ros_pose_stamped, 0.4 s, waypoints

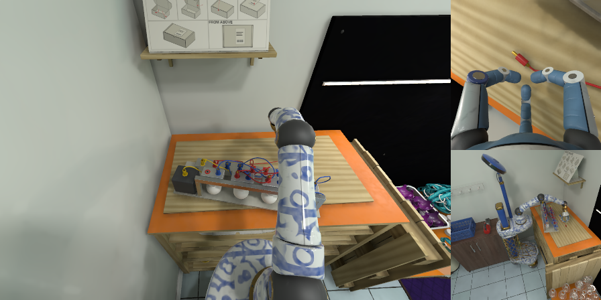R 638 -211 918, -3 -41 -91, 20 89 -41, 19, tips 0 -18 132, 15 9 133, -15 9 133. Base. Head -3 46. Camera 20 146 1597, 70 -4 -72, -5 -100 0
pose: {position: {x: 0.6382, y: -0.2106, z: 0.9183}, orientation: {x: 0.102, y: 0.972, z: -0.212, w: 0.004}}
gripper: {position: 0.0186}
thumb: {thumb_x: 0.0000, thumb_y: -0.0175, thumb_z: 0.1323}
index: {index_x: 0.0148, index_y: 0.0089, index_z: 0.1326}
middle: {middle_x: -0.0147, middle_y: 0.0087, middle_z: 0.1328}
base: {forward: 0.0000, left: 0.0000, turn_left: 0.000}
head: {pan: -0.052, tilt: 0.800}

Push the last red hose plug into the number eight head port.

pose: {position: {x: 0.6343, y: -0.2190, z: 0.8942}, orientation: {x: 0.058, y: 0.974, z: -0.217, w: -0.013}}
gripper: {position: 0.0189}
thumb: {thumb_x: 0.0000, thumb_y: -0.0175, thumb_z: 0.1324}
index: {index_x: 0.0149, index_y: 0.0091, index_z: 0.1328}
middle: {middle_x: -0.0149, middle_y: 0.0089, middle_z: 0.1330}
base: {forward: 0.0000, left: 0.0001, turn_left: 0.000}
head: {pan: -0.052, tilt: 0.801}
